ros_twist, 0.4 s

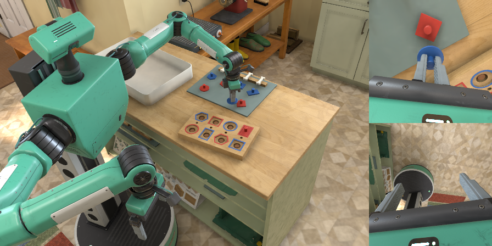R 524 -335 1133, 0 0 -100, 0 -100 0, 110. L 496 482 891, 0 0 -100, 52 -85 -1, 14. Base. Camera 850 -691 1882, -35 65 -68, 92 39 -10

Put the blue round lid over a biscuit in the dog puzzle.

right_twist: {linear: {x: 0.001, y: -0.001, z: -0.001}, angular: {x: 0.00, y: 0.00, z: 0.00}}
right_gripper: {position: 0.110}
left_twist: {linear: {x: 0.057, y: -0.231, z: 0.001}, angular: {x: 0.00, y: 0.00, z: 0.00}}
left_gripper: {position: 0.010}
cmd_vel: {linear: {x: 0.000, y: 0.000}, angular: {z: 0.000}}
